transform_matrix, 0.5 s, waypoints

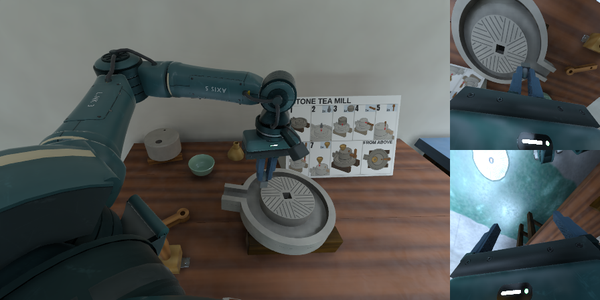R 329 -351 310, 0 0 -100, 0 100 0, 110. L 404 212 201, 0 -1 -100, -77 64 -1, 13. Base. Head 42 38. Camera 93 58 539, 58 53 -62, 68 -74 0
right matrix: -1.000 0.001 0.000 0.329 0.001 1.000 -0.001 -0.351 0.000 -0.001 -1.000 0.310; gripper: 0.110
left matrix: -0.637 -0.771 0.000 0.404 -0.771 0.637 -0.009 0.212 0.007 -0.006 -1.000 0.201; gripper: 0.013
base: 0.000 0.000 0.000
head: 0.741 0.666

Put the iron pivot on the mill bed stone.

right matrix: -1.000 0.001 0.000 0.328 0.001 1.000 0.000 -0.351 0.000 0.000 -1.000 0.310
left matrix: -0.755 -0.656 -0.002 0.442 -0.656 0.755 -0.014 0.152 0.011 -0.009 -1.000 0.184; gripper: 0.000
